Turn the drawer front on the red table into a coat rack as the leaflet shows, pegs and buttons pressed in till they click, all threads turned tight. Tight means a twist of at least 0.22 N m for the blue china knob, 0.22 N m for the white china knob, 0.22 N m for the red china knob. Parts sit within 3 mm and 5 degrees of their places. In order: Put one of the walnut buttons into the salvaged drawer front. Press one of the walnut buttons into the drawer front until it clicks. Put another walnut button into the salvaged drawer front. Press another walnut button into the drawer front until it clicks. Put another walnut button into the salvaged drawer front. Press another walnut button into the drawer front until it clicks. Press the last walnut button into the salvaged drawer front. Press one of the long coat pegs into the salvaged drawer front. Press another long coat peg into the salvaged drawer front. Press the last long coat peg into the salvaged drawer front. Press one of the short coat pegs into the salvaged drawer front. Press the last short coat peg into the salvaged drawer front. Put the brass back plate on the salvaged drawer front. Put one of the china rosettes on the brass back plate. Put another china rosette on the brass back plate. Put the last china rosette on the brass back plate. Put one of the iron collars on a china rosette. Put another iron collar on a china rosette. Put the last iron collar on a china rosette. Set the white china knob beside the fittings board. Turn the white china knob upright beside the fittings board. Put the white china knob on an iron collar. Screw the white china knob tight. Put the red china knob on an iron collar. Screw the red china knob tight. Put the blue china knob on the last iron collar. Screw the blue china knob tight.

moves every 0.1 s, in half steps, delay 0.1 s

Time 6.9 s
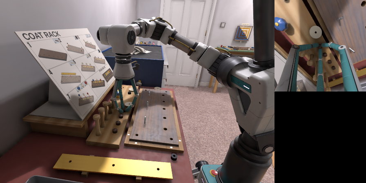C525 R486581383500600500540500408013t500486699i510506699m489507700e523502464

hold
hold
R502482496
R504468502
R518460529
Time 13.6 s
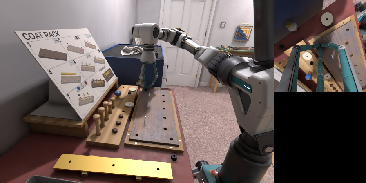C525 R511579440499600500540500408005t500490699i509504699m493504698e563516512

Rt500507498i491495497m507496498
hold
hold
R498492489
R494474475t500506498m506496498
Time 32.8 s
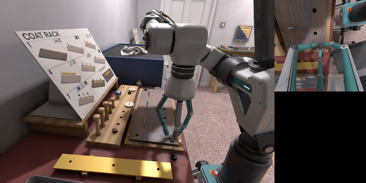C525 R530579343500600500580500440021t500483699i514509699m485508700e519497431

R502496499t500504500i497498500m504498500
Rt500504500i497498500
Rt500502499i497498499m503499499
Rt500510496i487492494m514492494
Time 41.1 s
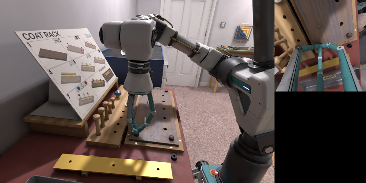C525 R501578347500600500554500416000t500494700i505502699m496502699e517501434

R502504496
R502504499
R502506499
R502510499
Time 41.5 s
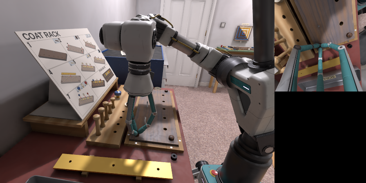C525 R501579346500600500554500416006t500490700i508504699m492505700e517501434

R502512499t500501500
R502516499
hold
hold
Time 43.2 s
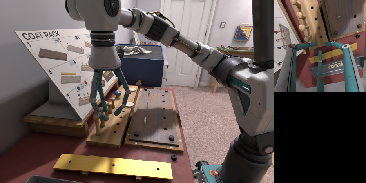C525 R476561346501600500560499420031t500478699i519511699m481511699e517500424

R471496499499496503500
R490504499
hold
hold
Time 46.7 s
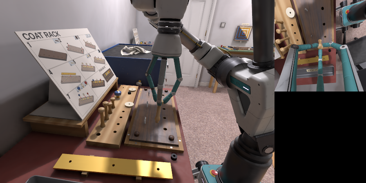C525 R523555355499600500573501432015t500486698i513508699m489507699e525489444

R530524503
R512520500501498497500
hold
hold
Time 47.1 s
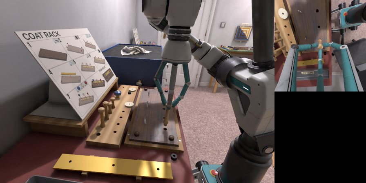C525 R527558356500600500575500433015t500486698i513508699m489507699e525490444

hold
hold
R502506496
R503512493
R503516493
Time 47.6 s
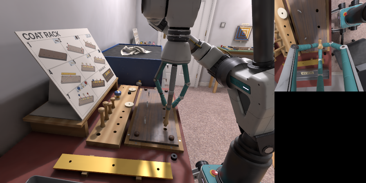C525 R527559356500600500575500433015t500486698i513508699m489507699e524490444

R504514495
R503512498i474484487m526484487
R503510498
hold
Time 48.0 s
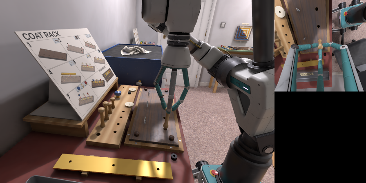C525 R527562355500600500575500433015t500486698i512508699m489507699e523491444

hold
hold
R499502498t500522492i469482484m531482484
R497506499t500523491i468481483m532481483
R497510499
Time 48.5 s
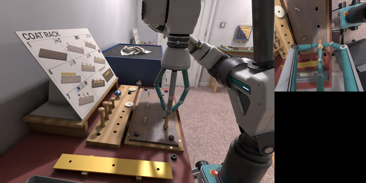C525 R527562355500600500575500433015t500486698i512508698m489507699e523492444

R499514498m533481483
R501516497
R501518497
R502520499
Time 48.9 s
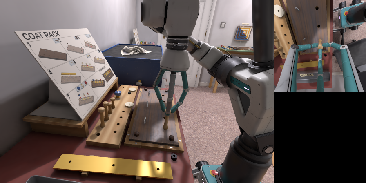C525 R527564355500600500575500433015t500486698i512508698m489507699e523492444

R500522500
R500522500
hold
Rt500525490i469481484m532481483
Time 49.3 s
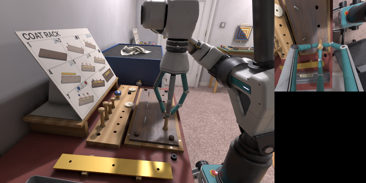C525 R527565355500600500575500433015t500486698i512508698m489506699e522493444

hold
hold
R502506499
R502500499
R502496499
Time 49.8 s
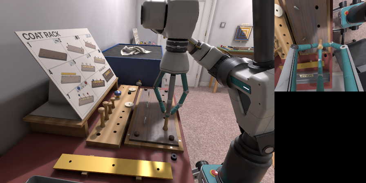C525 R527565355500600500575500433015t500486697i512508698m489507698e522493444

R502494499t500519493i476486489m525486488
Rt500506498i492495497m509495497
Rt500499500i501500500m499500500
Rt500499500i501500500m499500500
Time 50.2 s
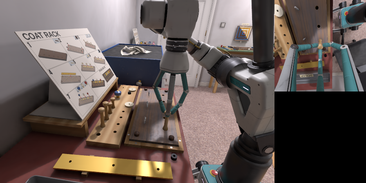C525 R527565355500600500575500433017t500485698i513508698m487507699e523493444

Rt500499500i501501500m499501500
Rt500498500i501501500m499501500
Ri501501500m498501500
hold
Rt500499500i502501500m497502500
Rt500498501i503501501m497502500
R502496499t500497501
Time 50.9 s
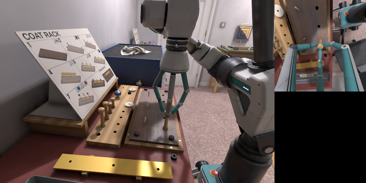C525 R527564355500600500575500433025t500482698i516510699m483510699e523493444

R499476498t500497501m498501500
R489456497i501500500
R451454499e504494502
R406470503e495508499
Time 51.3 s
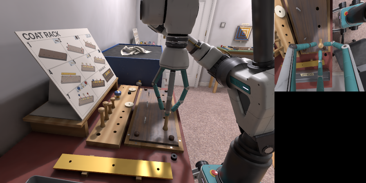C525 R525560355500600500575500433030t500479699i518511699m481511699e524491444

R372486505
R358496504
R355498503
R356496505
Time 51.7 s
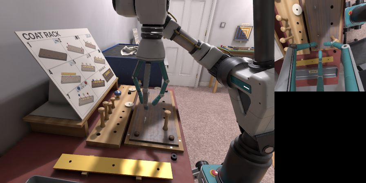C525 R503557356501600500575499434030t500479699i519511699m481511699e521495441

R356496505
R365498504
R392500502
R424502501
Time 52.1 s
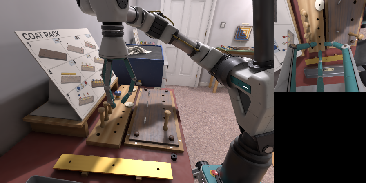C525 R477557357502600500575499433030t500479699i519511699m481511699e517500433

R461506500
R484508500
R499508498
hold
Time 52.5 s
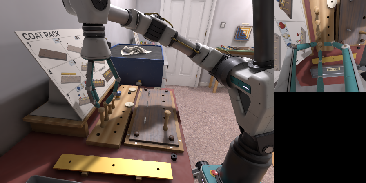C525 R470558357501600500575499433030t500479699i519511699m481511699e517501431

R502500496501500502500
hold
hold
R502506499
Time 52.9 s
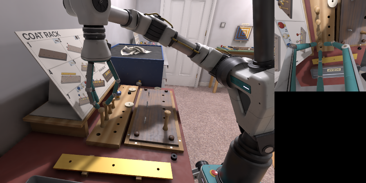C525 R469559357500600500575500434030t500479699i519511699m481511699e517501431

R502516499
R502524499
R503528498t500502500i498499500m502499500
R503522498t500504500i496498500m504498500
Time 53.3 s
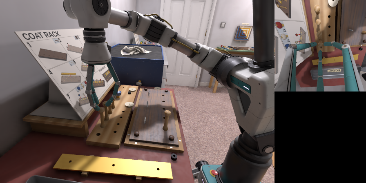C525 R469562357500600500575500434030t500479699i518511699m481511699e516503432

R503514498
Rt500504500i496498500m504498500
Rt500504500i496498500m504498500
Rt500504500i496498500m504498500
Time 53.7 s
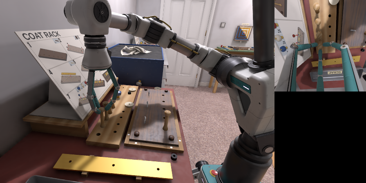C525 R470565357500600500575500433021t500483699i514508699m485509699e516504433

R502498499t500501500i499499500m501499500
Rt500506498i491495497m509494497
R502496499t500513495i483490492m517490492
R502480499t500520492i474485488m526485488
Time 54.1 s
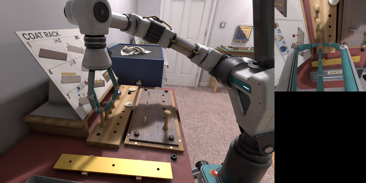C525 R470565357500600500575500433018t500485699i513508700m487508700e516504433

R510462501t500520492i474485487m526485487
R541456517
R577462538m525484488e521470567
R607476557i474485487
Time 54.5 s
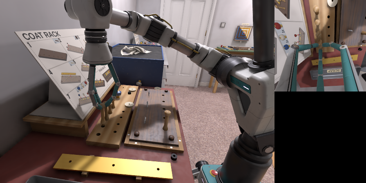C525 R473559359500600500575500434015t500486698i512507699m488508699e518500438

R624486566
R633492569
R636494570
R636496570
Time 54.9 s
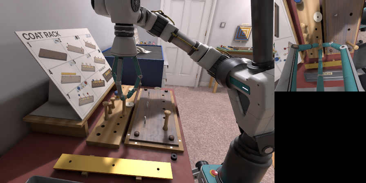C525 R491557369499600500575501434015t500486698i512507699m488508699e522496452

R636496570
R635496568e547496590
R628496565501500497500
R606498553
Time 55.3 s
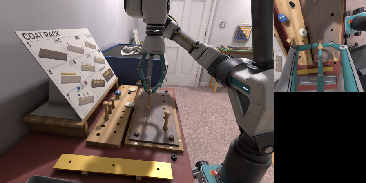C525 R518557384499600500575501433015t500486698i512507699m488508699e533494473

R577502538
R542508519
R520510506
hold
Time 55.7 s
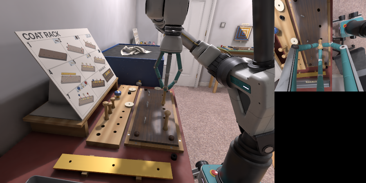C525 R530558391499600500575501433015t500486698i512507699m488508699e536495479

hold
R501498497
hold
hold
R501504497
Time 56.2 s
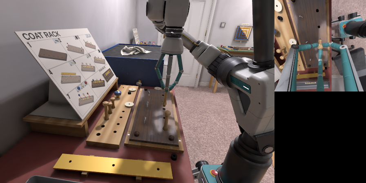C525 R530558391500600500575500433015t500486698i512507699m488508699e536495478

R502510496
R502514496
R503512498
R503512498
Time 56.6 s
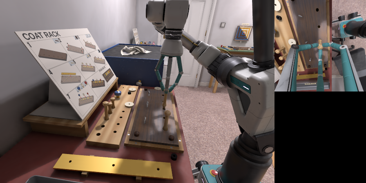C525 R530561390500600500575500434015t500486698i512507699m488508699e535496478

R503510498
hold
R501502497
hold
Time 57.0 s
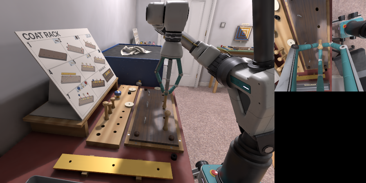C525 R531562390500600500575500434015t500486698i512507699m488508699e535497478

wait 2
R502502499t500521492i471483486m529483486
R500504500t500523491i468482484m532481484
R500510500m532481483
R500512500t500524490i468482483
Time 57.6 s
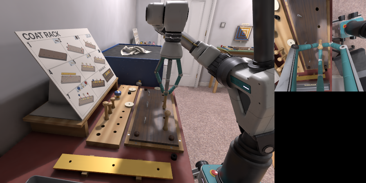C525 R530563391500600500575500434015t500486698i512507699m488508699e535497479

R502516499
R502516499
R502518499
R500520500
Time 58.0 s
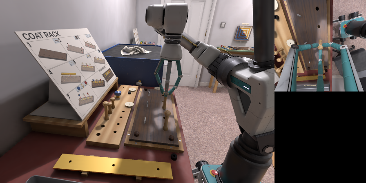C525 R530564391500600500575500434015t500487698i512507698m488508698e534498479

R500520500
hold
hold
R500504500
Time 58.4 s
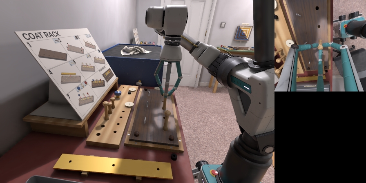C525 R530565391500600500575500434015t500487697i512507698m488508698e534498479

R500498500
R502494499
R502494499t500518493i476485489m524485489
Rt500506498i491495497m508495497
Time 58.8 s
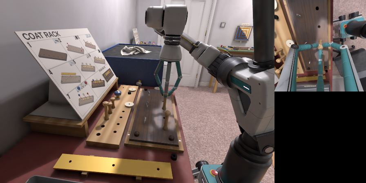C525 R530565391500600500575500434015t500487698i512507698m488508698e534498479

R502494499t500499500i500501500m499500500
Rt500499500i501501500m499501500
Rt500498500i501501500m499500500
Rt500498500i501500500m499501500
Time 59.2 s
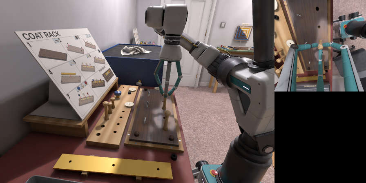C525 R530564391500600500575500434020t500485698i514509699m486509699e534498479

Rt500498500i501500500
R502498496t500499500
hold
Rt500499501i502501500m498501500
R501494497t500497501i503501500m497501500
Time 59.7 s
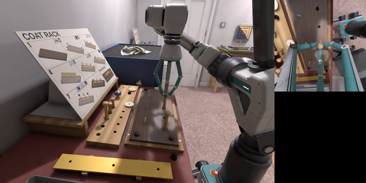C525 R530564391500600500575500434023t500482698i515509699m485510699e534498479

R498474497t500497501i503501500
R486454492t500497501e508484498
R444454477i501501501m499500501
R401470459
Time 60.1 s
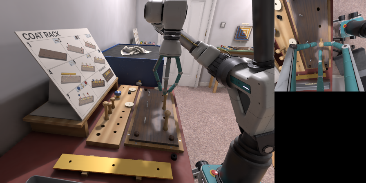C525 R528559390500600500575500433029t500479699i518510699m482511699e535496478

R368490447
R356498442
R354496443
R354498443e457512416
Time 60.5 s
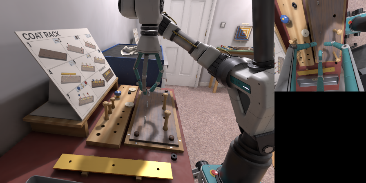C525 R505557381501600500575499434031t500478700i519511700m481511700e528497468

R354498443499500503500e457512409
R360498446e461514404
R382498455
R412502466
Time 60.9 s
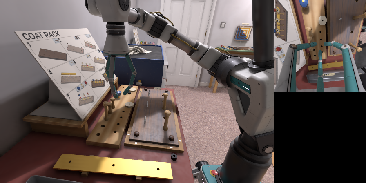C525 R477557370502600500575499434030t500478700i519511700m481511700e520499447

R451508481
R480510491
R498508497
hold
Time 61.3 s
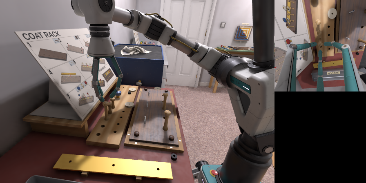C525 R471559368501600500575500434030t500478700i519511700m481511700e518501442

R502500499
hold
hold
R503506498
R503516498
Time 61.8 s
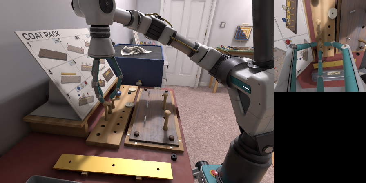C525 R471559368500600500575500434030t500478700i519511700m481511700e518501443

R503524498
R502526499t500503500i497498500m503498500
R503522498t500505500i495497500m505497500
R503514498t500505500i495497500m505497500
